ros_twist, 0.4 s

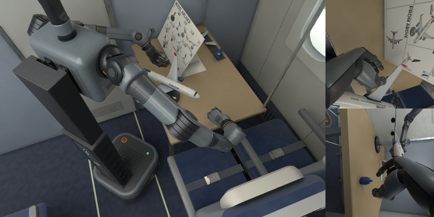R 327 -535 911, 72 10 -69, 4 98 18, 21, tips 17 20 124, 26 72 125, 6 44 74, -13 40 67. L 483 -137 981, -5 -99 -16, -8 -15 98, 19, tips 17 -29 123, 25 -65 124, 6 -65 125, -13 -40 66. Base. Camera -321 -660 1939, 44 33 -84, 52 -85 -6

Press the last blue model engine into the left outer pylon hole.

right_twist: {linear: {x: 0.000, y: 0.008, z: -0.055}, angular: {x: 0.01, y: -0.01, z: 0.00}}
right_gripper: {position: 0.021}
right_thumb: {thumb_x: 0.000, thumb_y: 0.000, thumb_z: 0.000}
right_index: {index_x: 0.000, index_y: 0.000, index_z: 0.000}
right_middle: {middle_x: 0.000, middle_y: 0.000, middle_z: 0.000}
right_ring: {ring_x: 0.000, ring_y: 0.000, ring_z: 0.000}
left_twist: {linear: {x: 0.000, y: 0.000, z: 0.000}, angular: {x: 0.00, y: 0.00, z: 0.00}}
left_gripper: {position: 0.019}
left_thumb: {thumb_x: 0.000, thumb_y: 0.000, thumb_z: 0.000}
left_index: {index_x: 0.000, index_y: 0.000, index_z: 0.000}
left_middle: {middle_x: 0.000, middle_y: 0.000, middle_z: 0.000}
left_ring: {ring_x: 0.000, ring_y: 0.000, ring_z: 0.000}
cmd_vel: {linear: {x: 0.000, y: 0.000}, angular: {z: 0.000}}
